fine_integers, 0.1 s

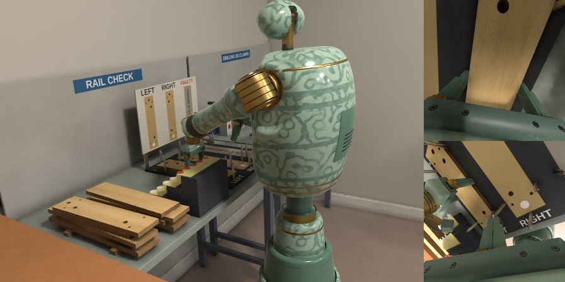R 369 -175 146, 20 39 -90, -41 -80 -44, 0. L 502 -47 26, 0 0 -100, 0 100 0, 91. Base. Camera -437 1203 623, 53 -79 -29, -84 -54 -6
36877,-17488,14604,-26242,6287,-1414,0,50184,-4714,2619,-29,-31397,-1,9069,0,0,0

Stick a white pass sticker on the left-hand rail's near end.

36900,-17307,14660,-26247,6277,-1411,0,50223,-4731,2571,-19,-31394,-13,10969,-7,5,2
